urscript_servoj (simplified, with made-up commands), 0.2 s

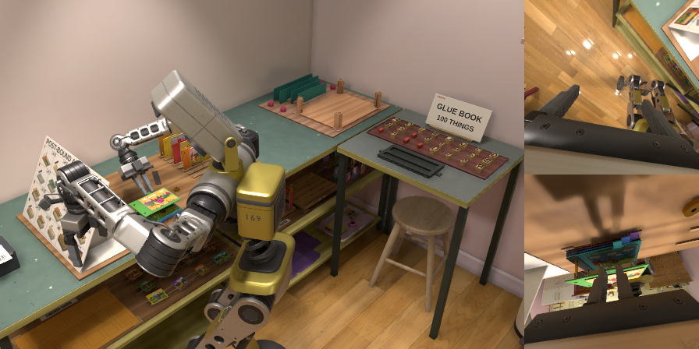R joints 89 36 -107 64 -46 100 -125, 430 -202 88, -61 35 -71, -50 -87 0, 16. L joints 23 117 6 116 127 -104 26, 271 379 329, 0 0 -100, 0 -100 0, 110. Torso joints 369. Base. Camera -422 1243 1185, 23 -81 -54, -96 -27 -1
right: servoj([1.5562, 0.6321, -1.8710, 1.1173, -0.7992, 1.7480, -2.1880])
right: rq_move(217)
left: servoj([0.3953, 2.0456, 0.1016, 2.0196, 2.2133, -1.8095, 0.4571])
left: rq_move(0)
set_torso([0.369])
set_base([0.000, 0.000, 0.0000])

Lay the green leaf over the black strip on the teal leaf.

right: servoj([1.5488, 0.6277, -1.8733, 1.1063, -0.8002, 1.7530, -2.1920])
right: rq_move(224)
left: servoj([0.3945, 2.0457, 0.1020, 2.0193, 2.2133, -1.8094, 0.4570])
set_base([0.000, 0.000, -0.0002])
